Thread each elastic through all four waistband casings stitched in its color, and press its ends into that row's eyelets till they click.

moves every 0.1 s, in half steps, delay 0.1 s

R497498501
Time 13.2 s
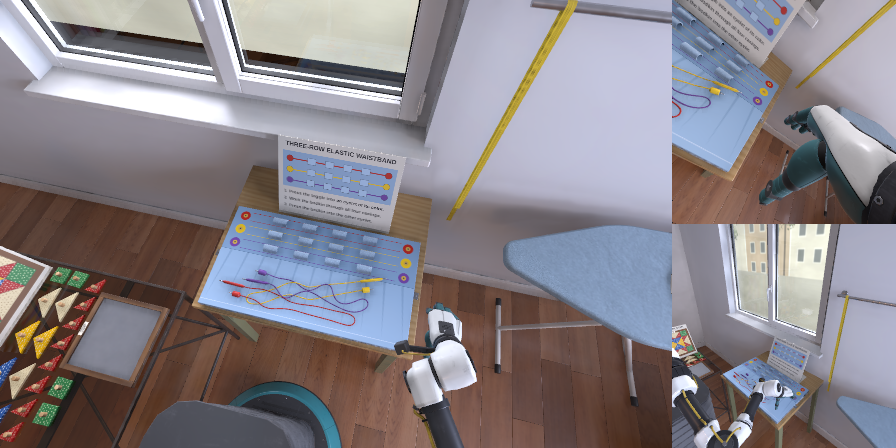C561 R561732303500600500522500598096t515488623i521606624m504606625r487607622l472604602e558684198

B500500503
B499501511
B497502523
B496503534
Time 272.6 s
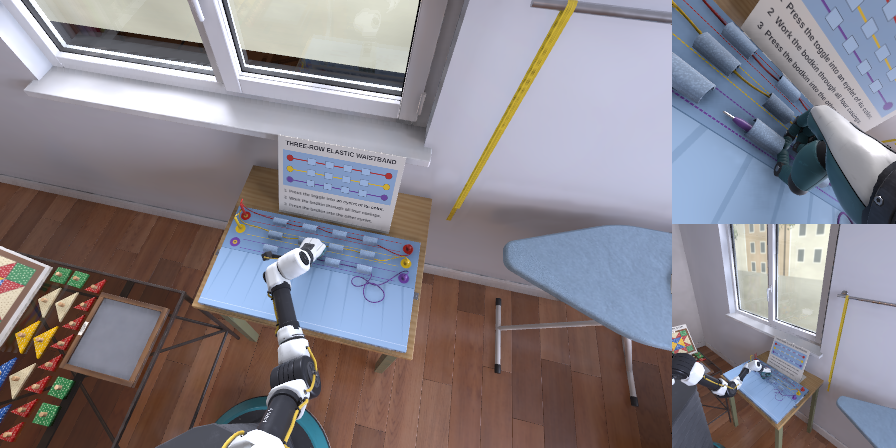C561 R480780375513599497523500597000t517536607i519555608m506543574r490540566l478539559e477725273

Rt500494500
R502492497
R504494498
R504494498
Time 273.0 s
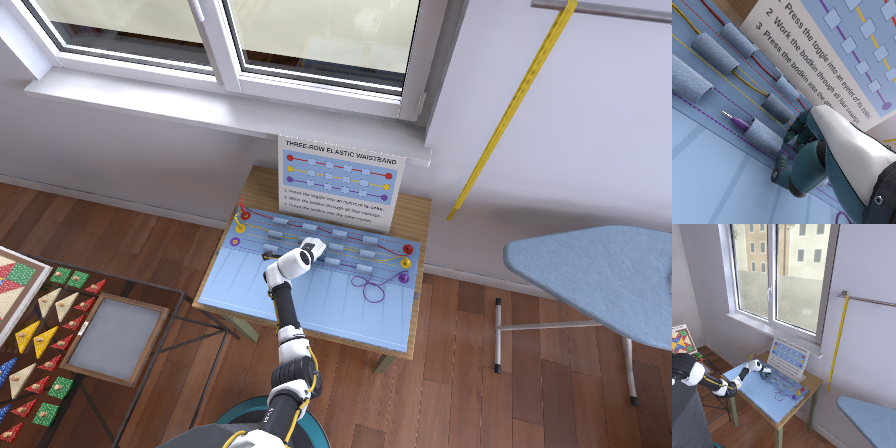C561 R481780375513599497523500597008t517530607i518563607m506543574r490540566l478539559e478725272

hold
hold
R502496497 B500500501
R510496494 B500500504
R519496490500502500500 B500500507
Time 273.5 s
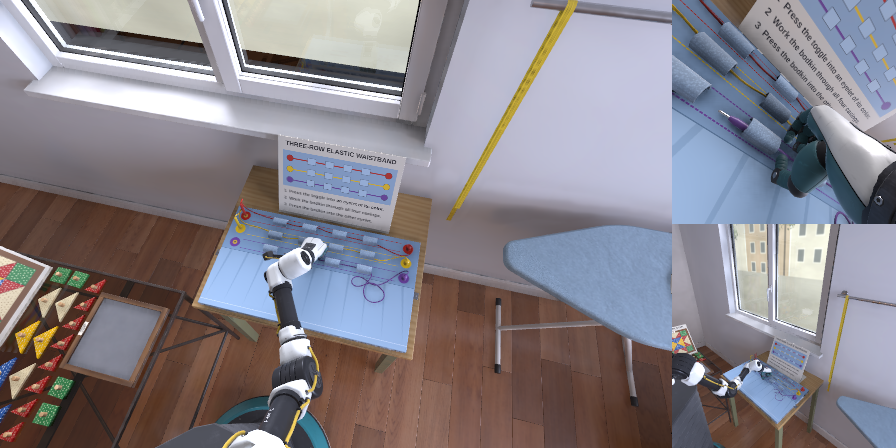C561 R481780375513599497523500597008t517530607i518564607m506543574r490540566l478539559e479725272

R528496488500506500500 B500500511
R536496486500508500500 B500500515
R541496485500508500500 B500500518
R547496483500508500500 B500500519
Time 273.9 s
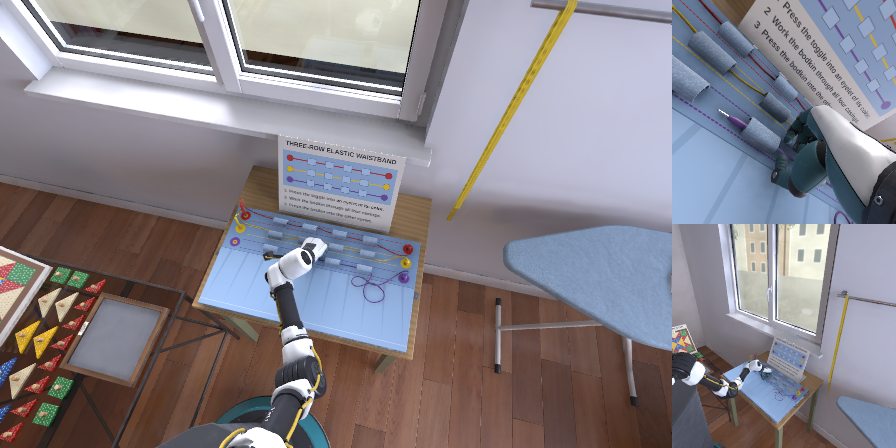C561 R482780375512599497523500597008t517530607i518564607m506543574r490540566l478539559e482725272

R549496480500508500500 B500500520
R550496481500508500500 B500500521
R550496481500508500500 B500500521
R545496482500508500500 B500500519
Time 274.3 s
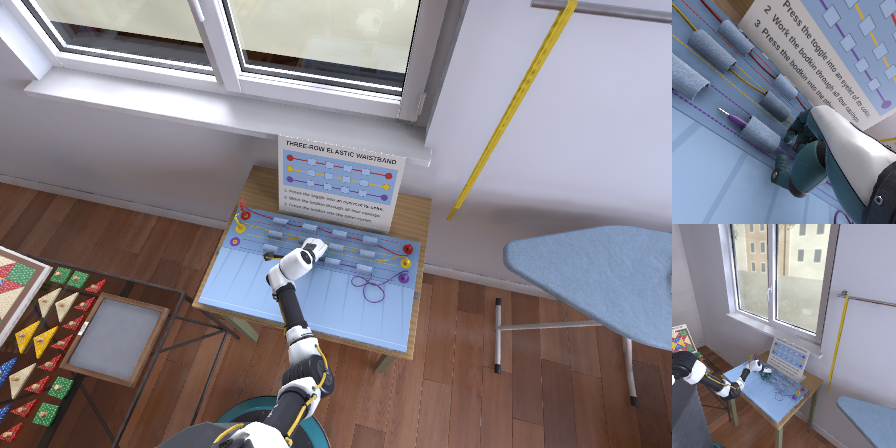C561 R482780375512599497523500597008t517530607i518564607m506543574r490540566l478539559e485724273

R540496484500506500500 B500500517
R533496487500506500500 B500500515
R527496490 B500500512
R517496494500504500500 B500500508
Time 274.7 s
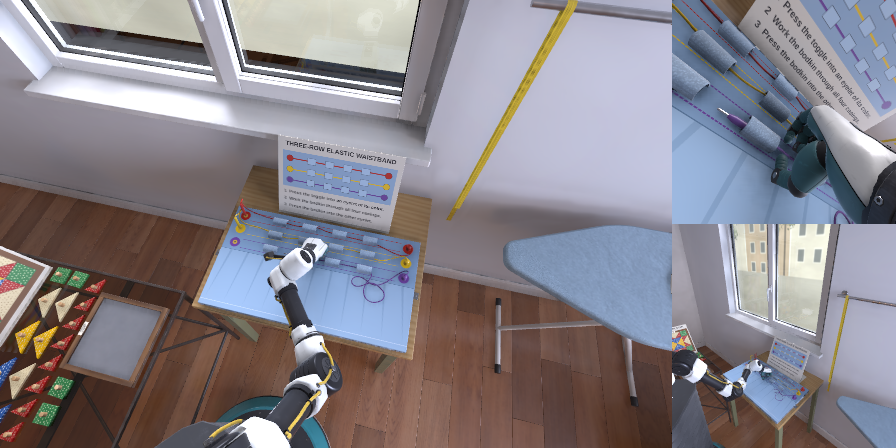C561 R482780375512599497523500597008t517530607i518564607m506543574r490540566l478539559e490723274

R507496495
hold
hold
R499476497
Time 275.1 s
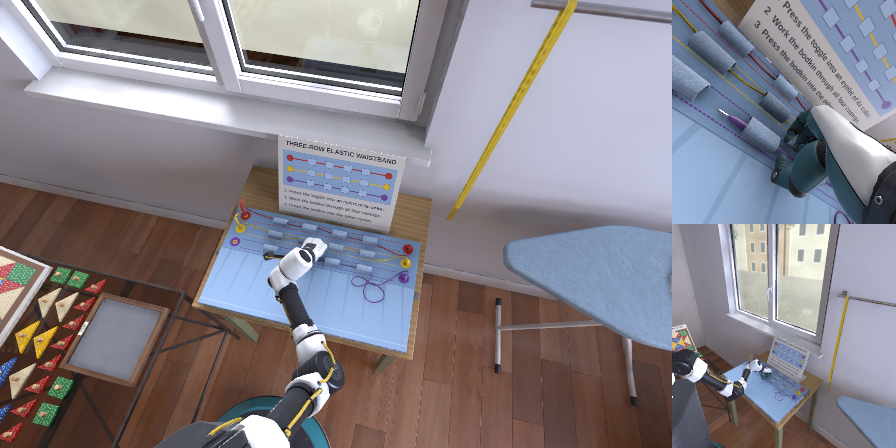C561 R482779375512599497523500597008t517530607i518564607m506543574r490540566l478539559e490722274

R494458499
R466460503502498501500
R432476509501500505500
R414492513501500505500
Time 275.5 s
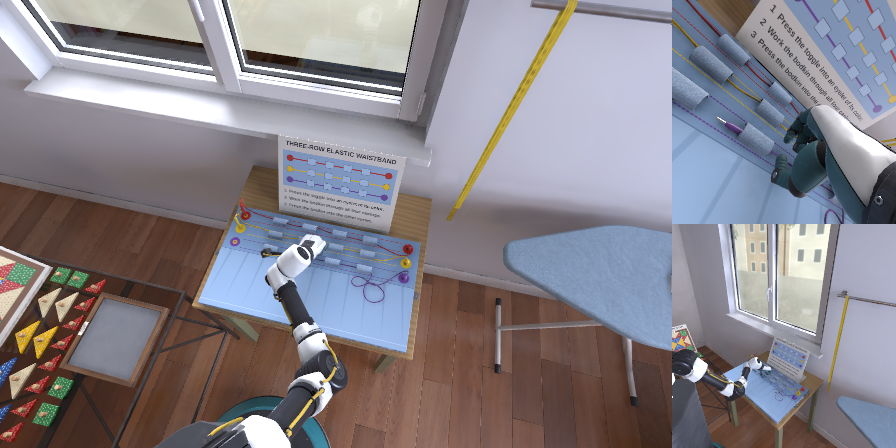C561 R479774375512599497523500597008t517530607i518564607m506543574r490540566l478539559e491722274

R419506513501500505500
R450524506
R486536501t500505500i500495501
R502530497
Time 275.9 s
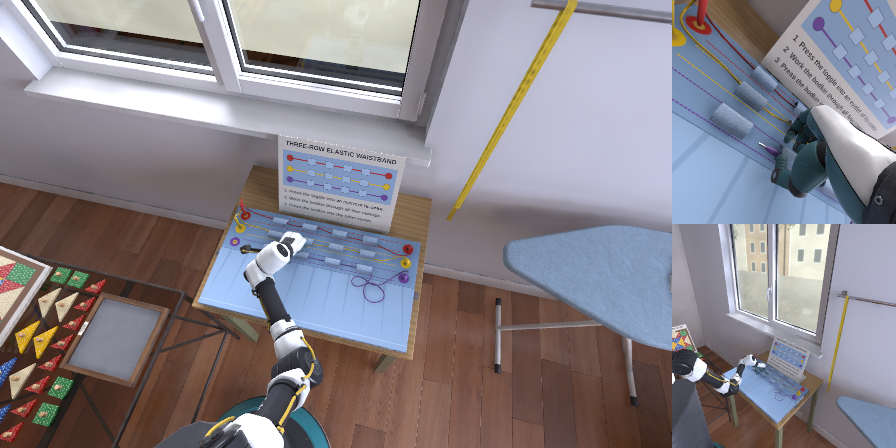C561 R463776378508600498523500597008t517530607i518564607m506543574r490540566l478539559e477725277

R502518497i501495500
Rt500502500i501496500
R499496497i500497500
R499496497i500499500
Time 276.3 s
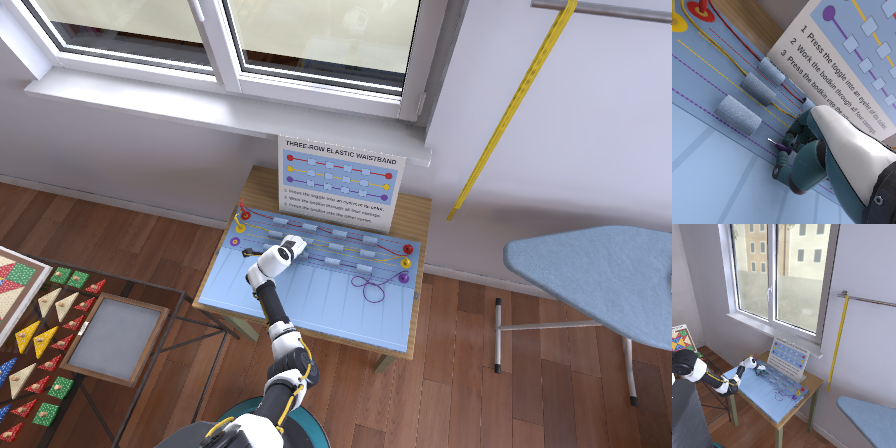C561 R464780378508600498523500597000t517535607i519558608m506543574r490540566l478539559e476725276

R498500499t500499498i500498498m500500499r500500499
R485498505t501502497i501496497m500500497r500500497l501500498
R471496511501500503500t501504497i501495497
R462496513i501496498m500500497r500500497l501501497
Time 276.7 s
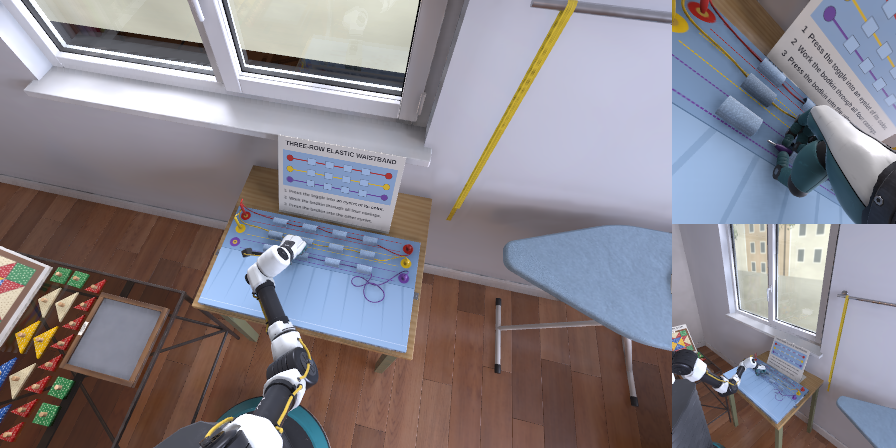C561 R463781378508600498523500597000t518534605i519556607m506543573r490540565l479539559e474725277

R464494510501500503500
R478492506t500501500i500499500m500500501r500500501l500500501
Rt500498500i500501500
R504492498t500496502i500503500
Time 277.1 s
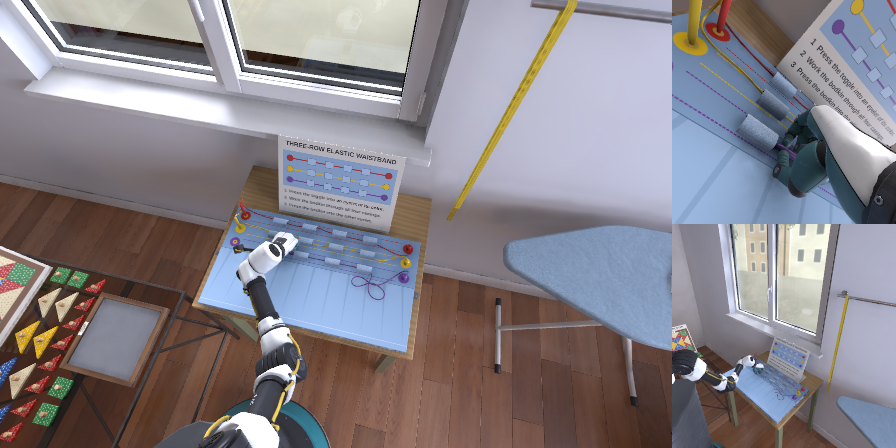C561 R456781381506600498523500597000t518535605i519556607m506543571r491540563l479540556e468725279

R512490495t500495500i500504499
R531492490501500498500t500497500i499505500
R547496486500500496500t500505500i500498501m500500502r500500502l500500502
R537500489t500504501
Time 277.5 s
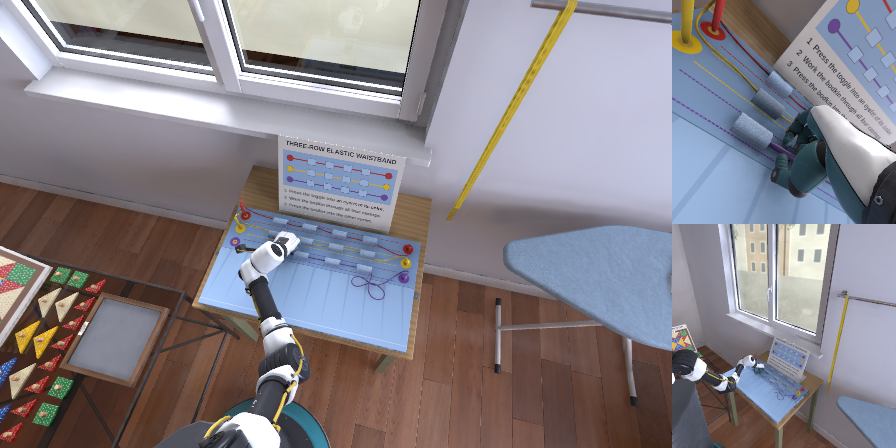C561 R459780380506600499523500597006t518530606i519560607m506543572r491540564l479539558e472725279

R515500495t500504501
R501500498t500503500i500498500
R497502498
R483500502t500499499i500498499
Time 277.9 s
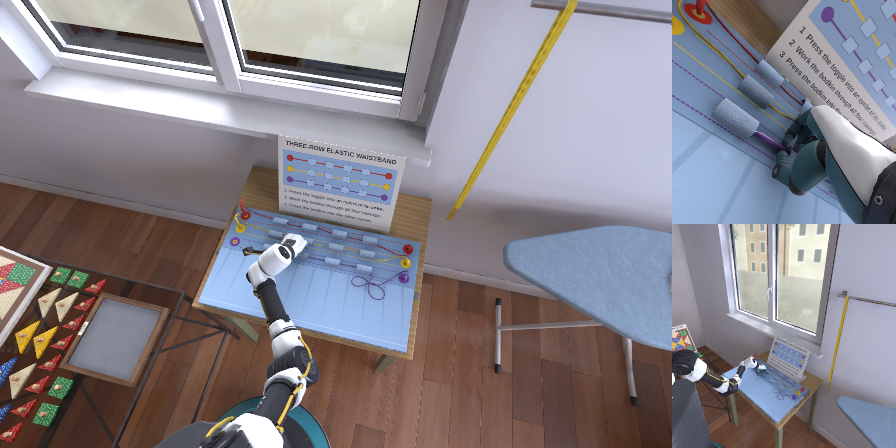C561 R464780379508600499523500597000t518536607i519557608m506543574r491540566l479539560e475725277

R469498505501500503500t500500498i500496498m500500498r499501498l500500498
R461498508t501503498i501494497m500500497r500500497
R465496505501500503500t500503499i500497499m500500498r500500498
R476494502t500501500i500499500m500500501r500500501l500500501
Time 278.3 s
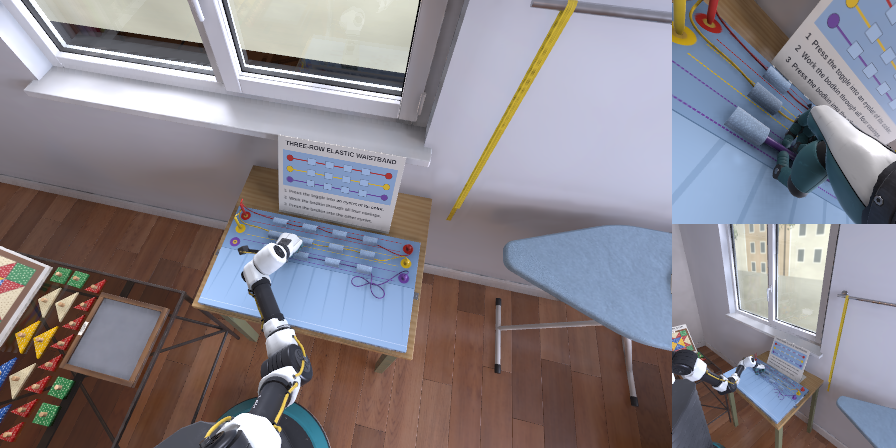C561 R459781380507600499523500597000t518535605i519555607m507543572r490540564l479539558e471725279

R492492498t500499500i500502500m500500502r500500502l500500502
R504490498t500496501i500504500m500500502
R512492495t500494502i500506500
R533494491499500497500t500497500i499506500
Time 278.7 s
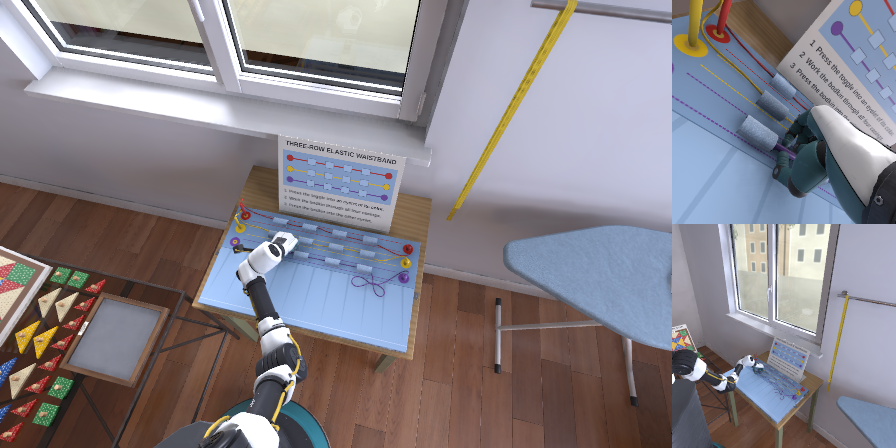C561 R456780381506600499523500597002t518534606i519557608m507543573r490540565l478539559e469725279

R549498487t500505500i500495500
R537500489499500497500t500506499i500495500
R513502494
Rt500503500i501495500
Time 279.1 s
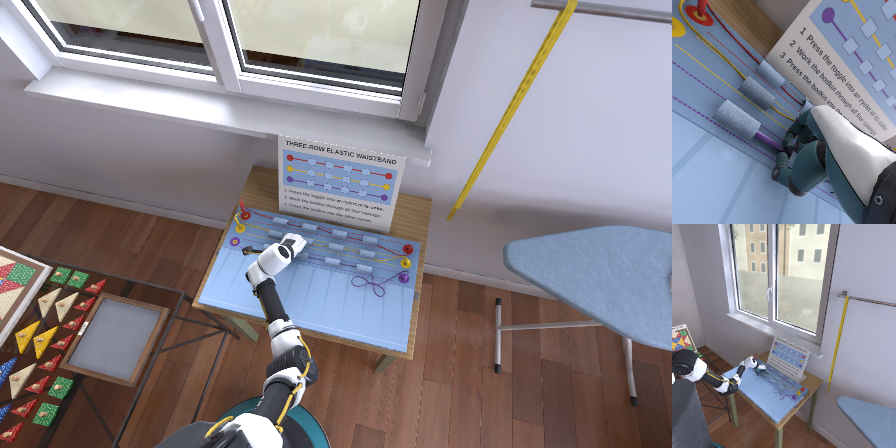C561 R464780379507600498523500597000t518535606i518557608m507543574r490540566l478539560e475725278

R498496499
Ri501495500
R497498498t499503500i500495499
R480498502t500503500i499500500
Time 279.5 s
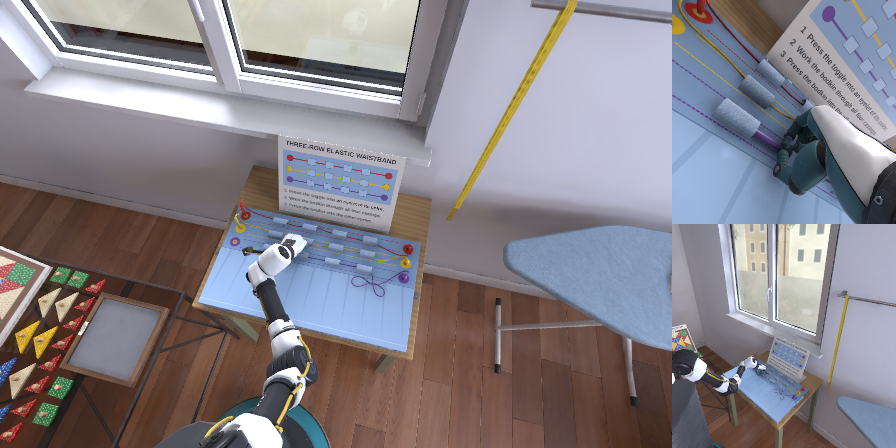C561 R464780379508600498523500597000t518537607i519552608m507543574r490540566l478539560e475725278

R459498507501500503500t500501499i500498499
R449498508501500505500t501504497i501495497m500500499r500500499l501500499
R452498507t500505497i501494497m500500498r500500498l501500498
R469496505t500502498i500499498
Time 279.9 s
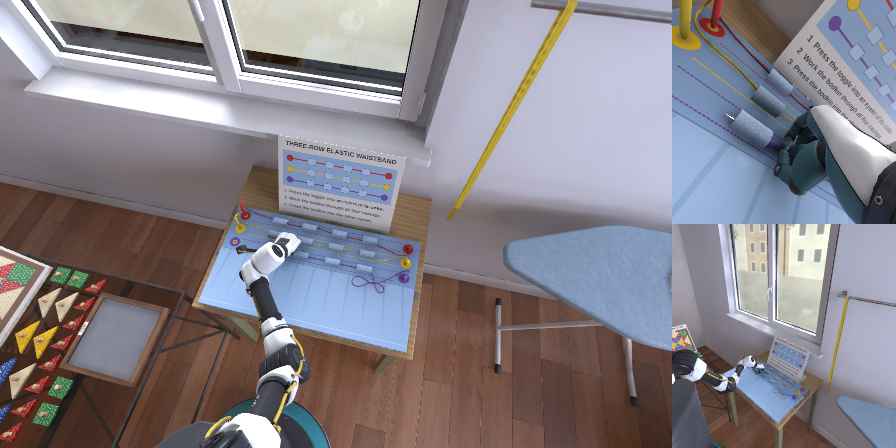C561 R456781381505600499523500597000t518538606i519551608m507543573r490540565l479539559e467725280

R490492501t500497500i499507500m500500501r500500501l500499500
R501492498t500493500i499512500l500500502
R504490498t500492501i499511501m499500502
R505492496t500495500i499506500l500500501
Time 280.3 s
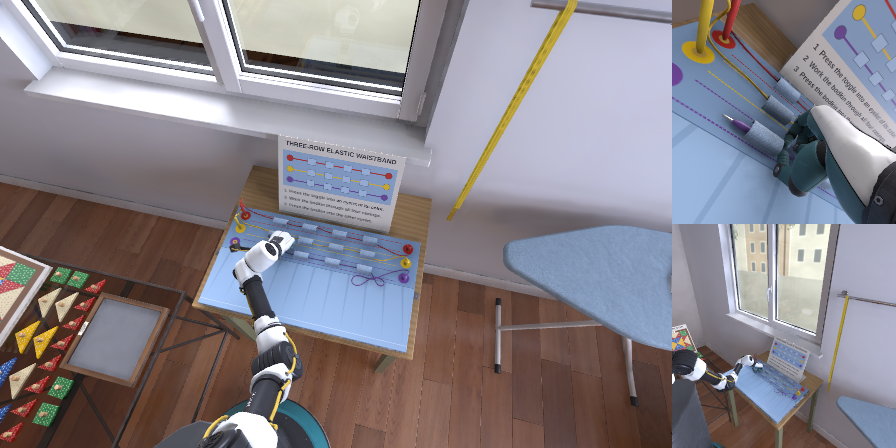C561 R453780381505600499523500597004t518533606i518560608m507543573r490540565l479539559e466725280

R505494496
hold
hold
hold
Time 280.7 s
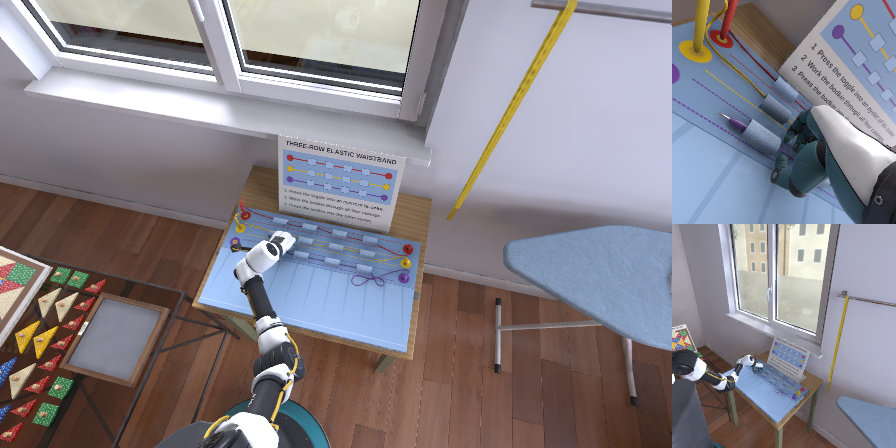C561 R454780381505600499523500597009t518530606i518564608m506543574r490540566l479539560e467725280

R502476497
R497456498
R467460504501500503500
R434476510501500505500
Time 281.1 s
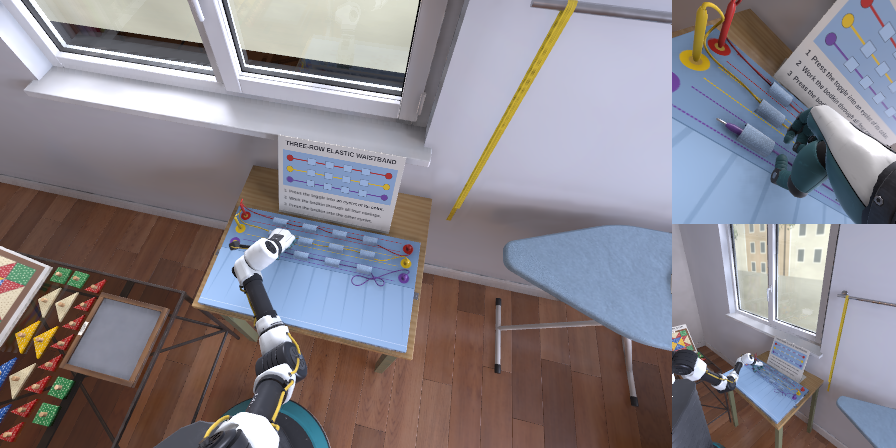C561 R452774382504600499523500597009t518530606i518564608m506543574r490540566l479539560e467724280

R417494512501500505500
R420506511501500505500
R450522506
R487534499t500505500i501495500
